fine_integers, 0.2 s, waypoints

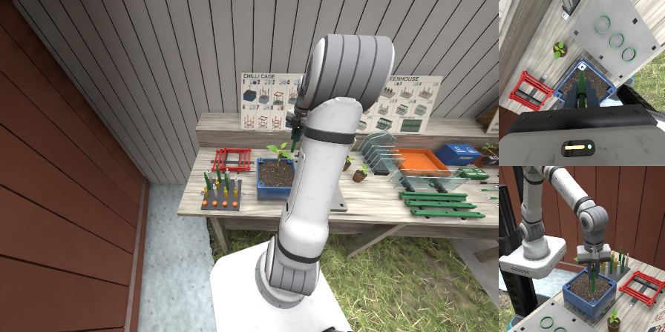R 498 -253 269, -1 1 -100, -90 -44 0, 14. Base. Head -18 48. Camera -1 126 735, 64 -21 -74, -31 -95 0
49778,-25269,26854,-26606,16633,219,1393,0,0,0,-3130,8366

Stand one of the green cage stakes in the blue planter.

49776,-25319,26467,-26608,16629,219,20,1,0,-1,-3106,8374
